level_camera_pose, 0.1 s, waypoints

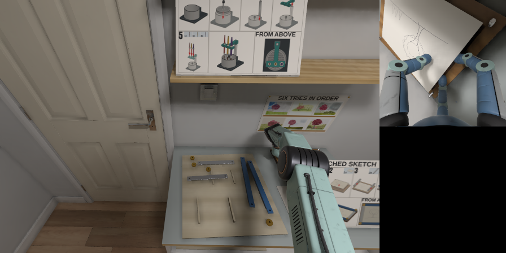R 546 728 593, 53 85 1, -85 53 -1, 49, tips 0 -33 147, 28 16 147, -29 16 146. Base. Camera 771, 0 63 78, 100 0 0
R636682398553585501415553499049t500500500i500500500m500500500 B500500500

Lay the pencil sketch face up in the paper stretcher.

R635682398553585501415553499050i500501500m499501501
